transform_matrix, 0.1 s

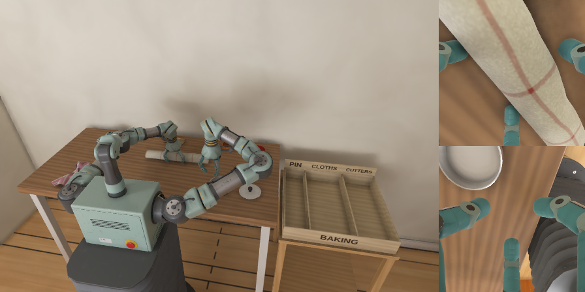R 365 -292 1041, -1 0 -100, -94 35 1, 49, tips 0 -32 146, 28 16 147, -28 16 146. L 663 0 874, 21 1 -98, 98 0 21, 95, tips 0 58 147, 47 -27 147, -48 -28 147. Base. Camera -666 -520 1880, 82 15 -55, 17 -99 -2
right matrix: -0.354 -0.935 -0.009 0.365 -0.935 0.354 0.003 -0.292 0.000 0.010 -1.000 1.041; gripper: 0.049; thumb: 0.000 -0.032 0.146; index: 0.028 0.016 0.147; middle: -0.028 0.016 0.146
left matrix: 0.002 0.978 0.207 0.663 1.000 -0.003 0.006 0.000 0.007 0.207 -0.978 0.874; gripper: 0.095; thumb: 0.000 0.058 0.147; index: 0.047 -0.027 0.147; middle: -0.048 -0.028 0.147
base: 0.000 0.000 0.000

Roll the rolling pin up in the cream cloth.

right matrix: -0.354 -0.935 -0.009 0.365 -0.935 0.354 0.003 -0.291 0.000 0.010 -1.000 1.041
left matrix: 0.002 0.978 0.207 0.663 1.000 -0.003 0.006 0.000 0.007 0.207 -0.978 0.875; gripper: 0.078; thumb: 0.000 0.052 0.146; index: 0.037 -0.021 0.147; middle: -0.038 -0.022 0.147
